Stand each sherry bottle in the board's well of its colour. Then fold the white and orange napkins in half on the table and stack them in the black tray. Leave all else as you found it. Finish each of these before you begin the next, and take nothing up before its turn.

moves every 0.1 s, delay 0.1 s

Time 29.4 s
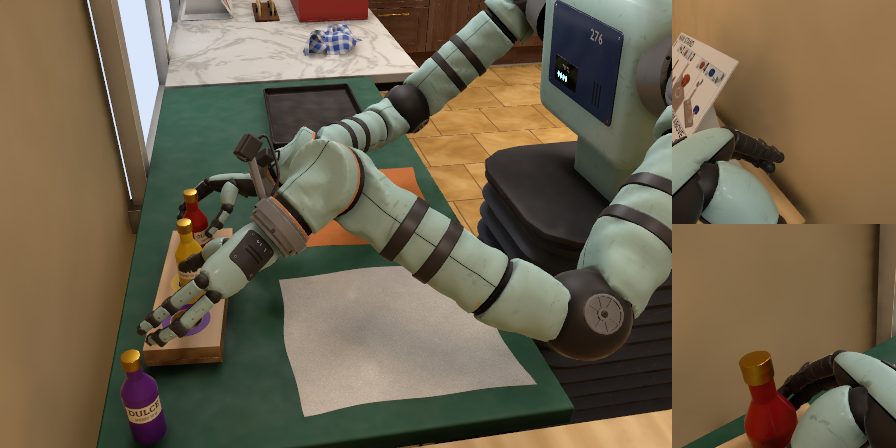C534 R442634450447558438424500565051t512507605i518571605m503571605e531615519 L456603366419557511513499599081t513510603i518411604m503410605e561607367

L501498501500499500500
hold
hold
hold
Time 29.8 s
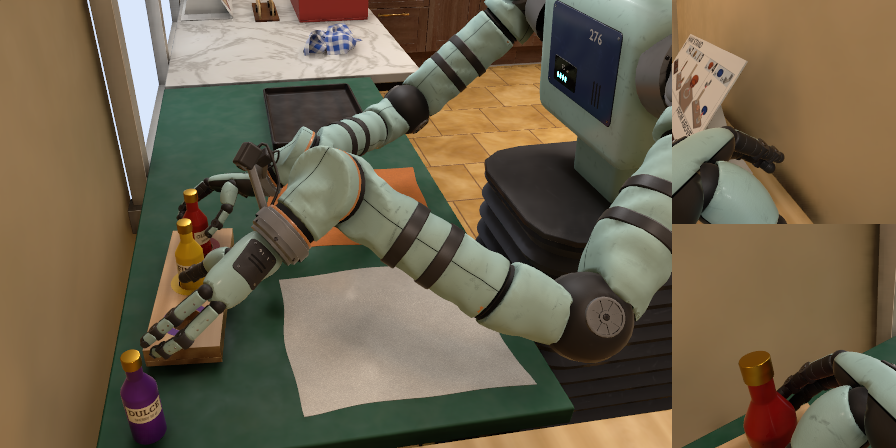C534 R442634450447558438424500565051t512507605i518571605m503571605e531615519 L456604365419558509511500599081t513510603i518411604m503410605e561607367

hold
L502496502
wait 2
R509490510 L501513501t500499500i500501500m500501500
R516482518 L501529501t500494501i500506501m500507500
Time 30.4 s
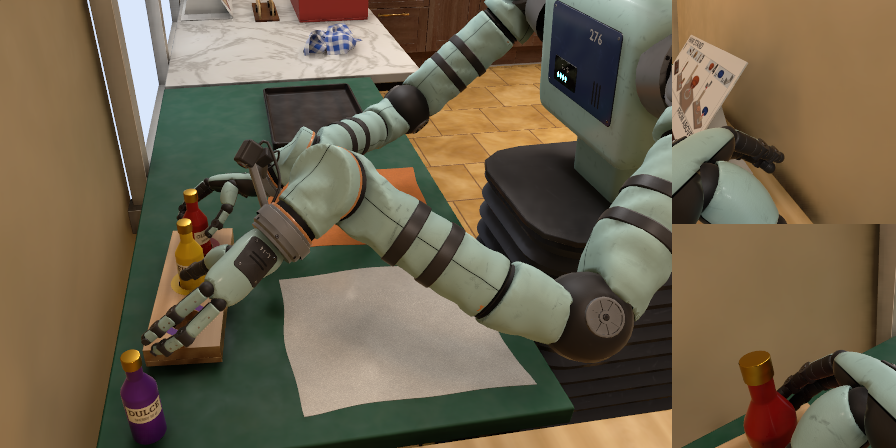C534 R442634450447558438424500565051t512507605i518571605m503571605e531615519 L457603365419558509511500599081t513510603i518411604m503410605e561607367

R518480520e506507521 L502532502t500489501i500512501m500512500
R515482518 L502528501t500486501i500513501m500512500
R509489511 L501517501t500497500i500503500m500499500
R504496504 L501505501t500488501i500506501m500503500
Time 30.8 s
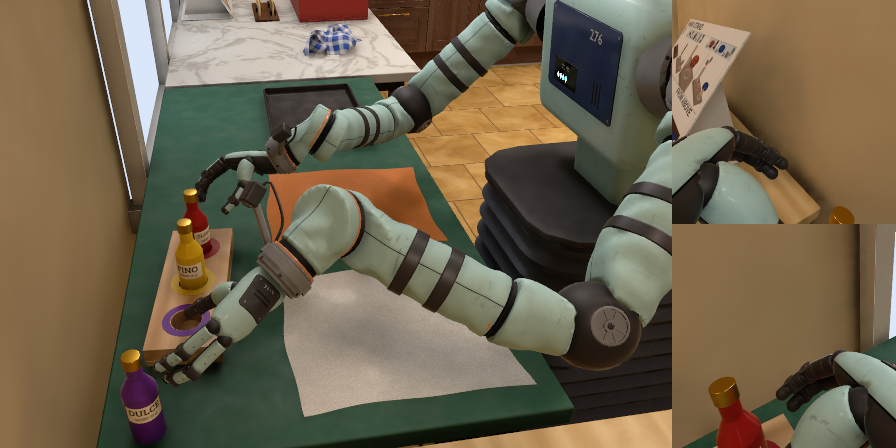C534 R449627458447558438424500565051t512507605i518571605m503571605e534619528 L457616365419558509511500599067t513501605i518422606m503421605e565612368

Lt500498500i500501500m500503500
Lt500497500i500503500m500505500
Li500501499m500505500
Lt500486499i500507500m500505500
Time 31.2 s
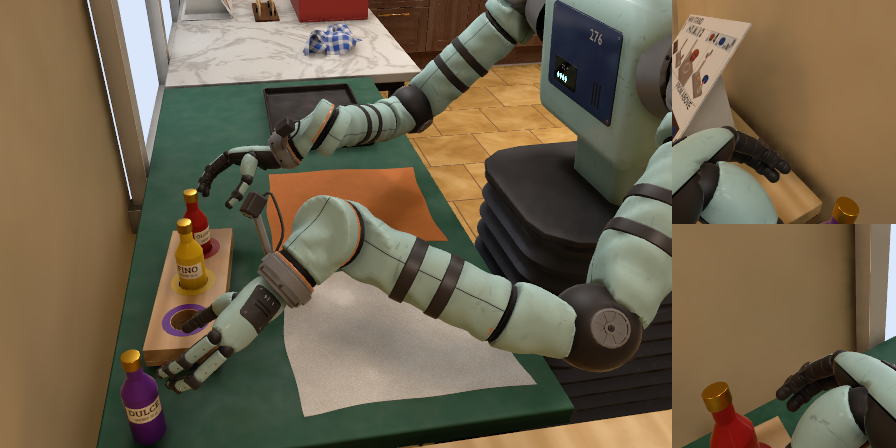C534 R450627459447558438424500565051t512507605i518571605m503571605e534619528 L457618366419558509511500599057t513494605i518425606m503423605e565612368

L500500501t500499500i500501500m500502500
L496509501t500498500i500503500m500502500e497497500
L490519502499501501500t500504500m500502500
L486526502i500501500
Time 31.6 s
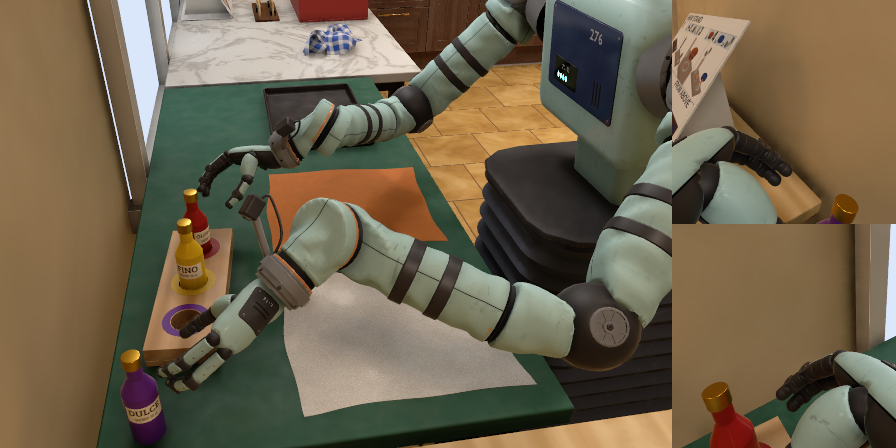C534 R450627459447558438424500565051t512507605i518571605m503571605e534619528 L456620366419557509511500599050t513490605i518429606m504427605e565612368

L484528503
L484524503
L484519503
L485515502
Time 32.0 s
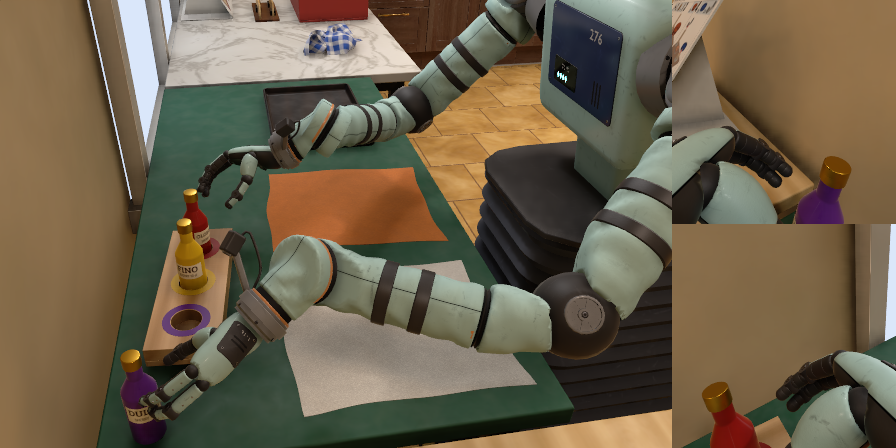C534 R450627459447558438424500565051t512507605i518571605m503571605e534619528 L448632366418557509511501599050t513492605i518430606m504429605e560612373

L487512502
L493506502
hold
hold
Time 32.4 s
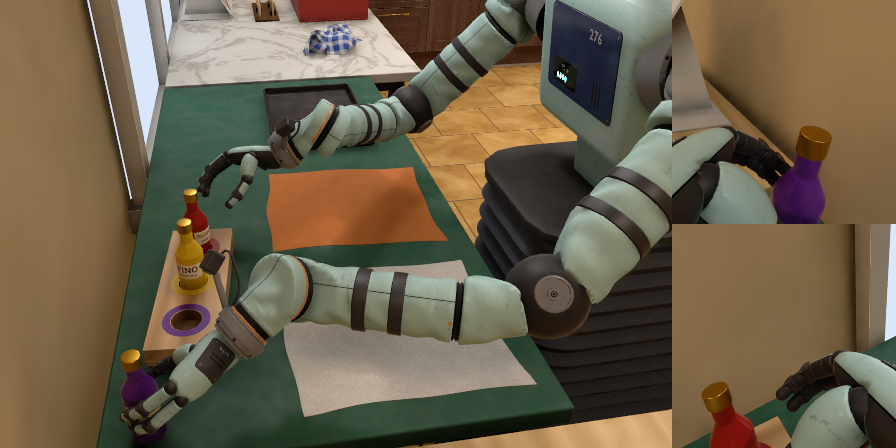C534 R450627459447558438424500565051t512507605i518571605m503571605e534619528 L443638367418557509512501599050t513492605i518430606m504429605e555610377

Lt500498500i500502500m500503500
Lt500496500i500504500m500505500
Li500504500m500505500
Lt500496500i500505500m500505500
Lt500496500i500505500m500505500
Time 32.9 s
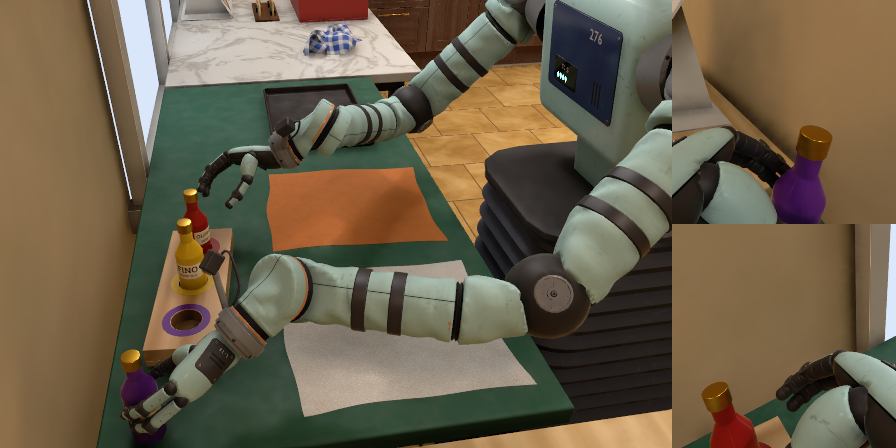C534 R450627459447558438424500565051t512507605i518571605m503571605e534619528 L443638367418557509512501599043t513489605i518433606m504433605e555610377

Lt500496500i500505500m500505500
Lt500496500i500506500m500505500
Lt500501500i500506500m500503500
Lt500497499i500503499m500501499
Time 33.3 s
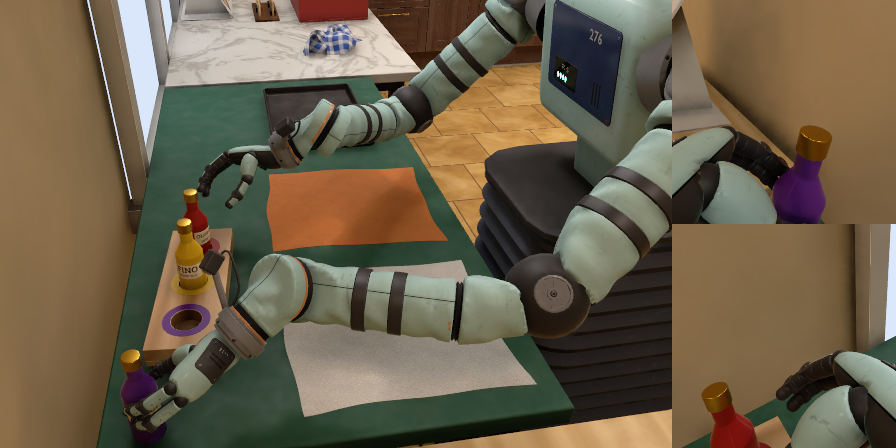C534 R450627459447558438424500565051t512507605i518571605m503571605e534619528 L443638367418557509511501599037t513487605i518437606m504438606e555610377

Lt500492499i500504499m500502499
Lt501486498i500505498m500502499
Lt501488498i500506499m500503499
Lt501488498i500508498m500505499
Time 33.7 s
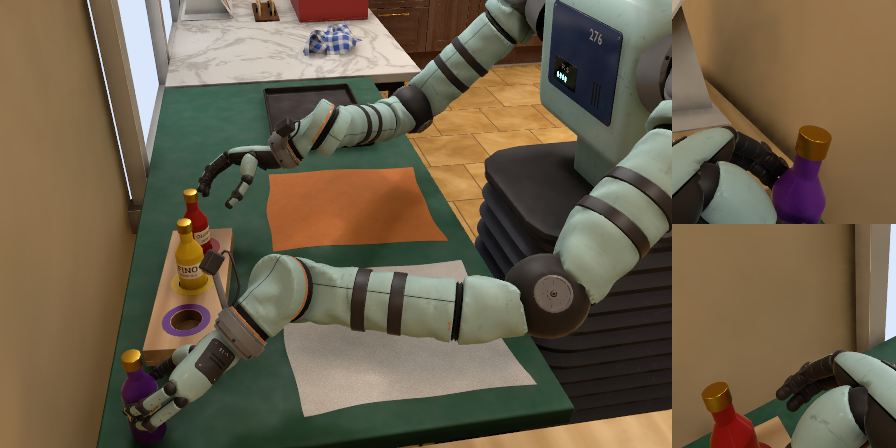C534 R450627459447558438424500565051t512507605i518571605m503571605e534619528 L443638367418557509511501599035t513486605i518439605m504438605e555610377

hold
Lt500489498
hold
hold
L501486501
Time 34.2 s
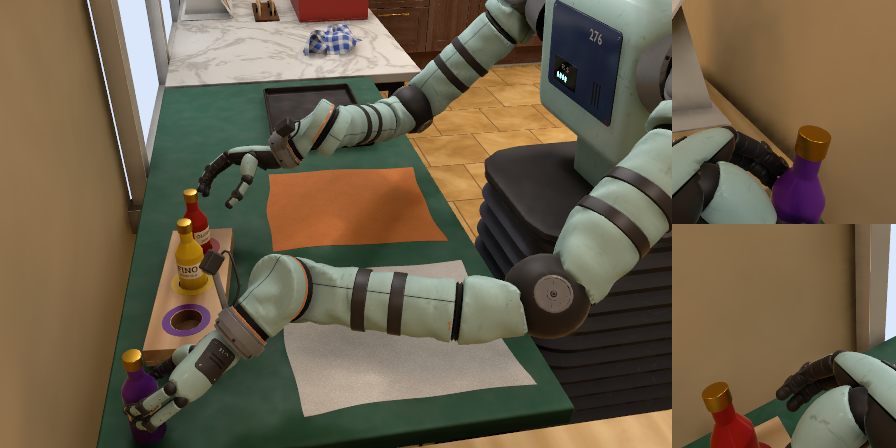C534 R450627459447558438424500565051t512507605i518571605m503571605e534619528 L443638367418557509511501599035t513486604i518439605m504439605e555610377

L501473502e497493494
L502468508500501500500e498492494
L503468518500503500500
L504477533500506500500
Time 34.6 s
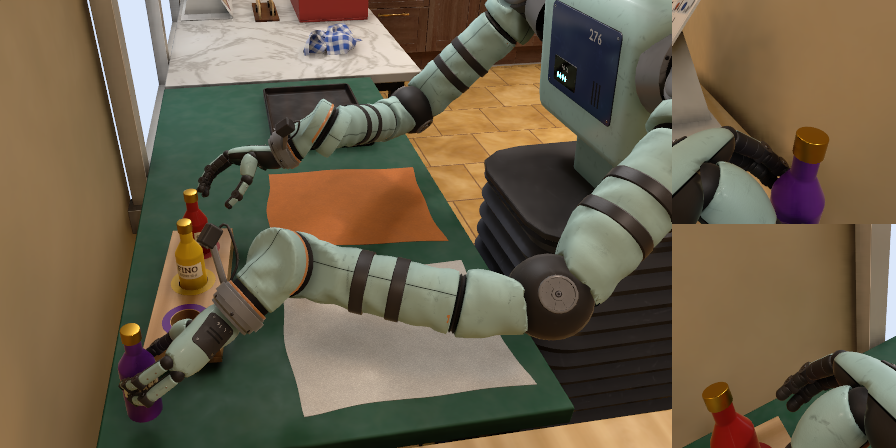C534 R450627459447558438424500565051t512507605i518571605m503571605e534619528 L443630368419557510512501599035t512486604i518439605m504439605e555608375

L505487546501509500500t502488498i499507499
L505492550501511500500e499505509
L505494550500511500500e497504509
L505496550500510500500e496504512
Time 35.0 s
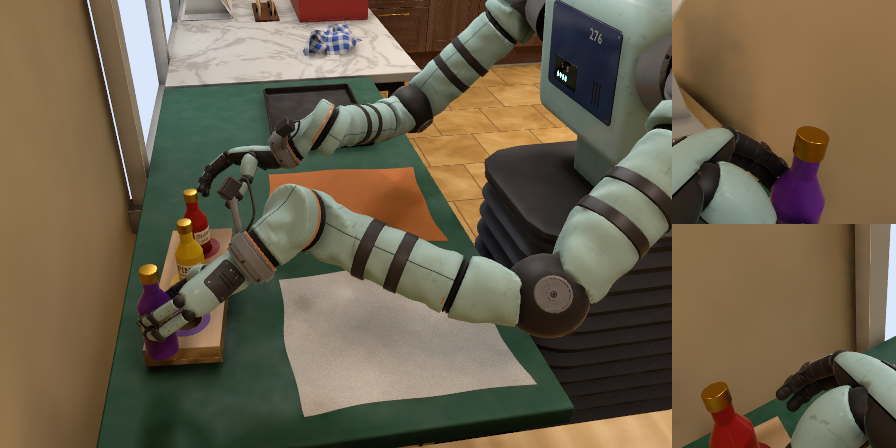C534 R450627459447558438424500565051t512507605i518571605m503571605e534619528 L444623389421557521526500597035t512486604i517439605m503439605e555610378

L505498546500509500500e497504513
L504505532500507500500
L503513516
L502510507
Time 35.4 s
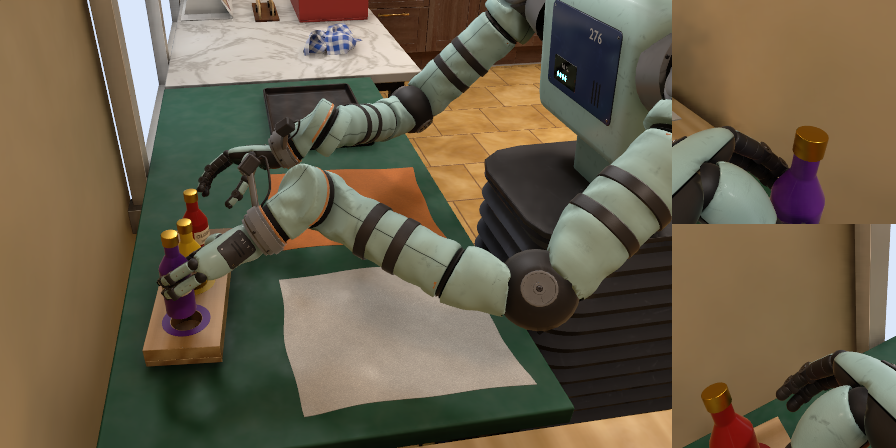C534 R450627459447558438424500565051t512507605i518571605m503571605e534619528 L446625406424558530537500593035t513486604i517439605m503439605e554612383

L501502502501501500500
hold
hold
hold
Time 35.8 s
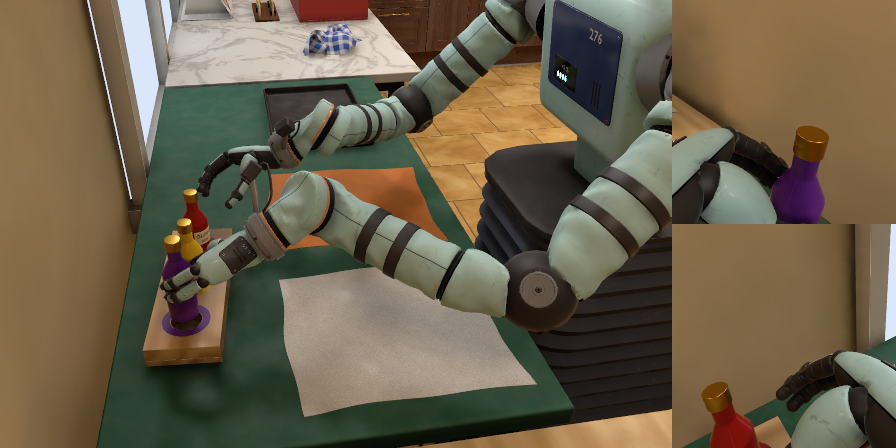C534 R450627459447558438424500565051t512507605i518571605m503571605e534619528 L446627407424557531537499593035t513486604i517439605m503439605e555613384

hold
hold
L501498499
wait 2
L502497500
hold
L501502500
